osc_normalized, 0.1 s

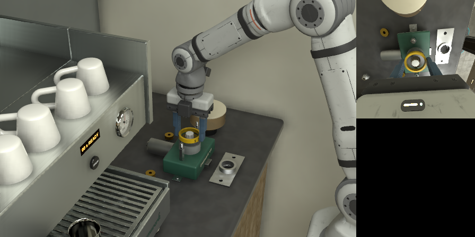R 516 -149 93, 0 0 -100, -100 2 0, 58. Base. Camera 121 906 864, 32 -78 -54, -93 -37 0

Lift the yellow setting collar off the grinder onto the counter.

[-0.013, 0.023, 0.114, 0.000, 0.000, 0.000, 0.02, 0.000, 0.000, 0.000]
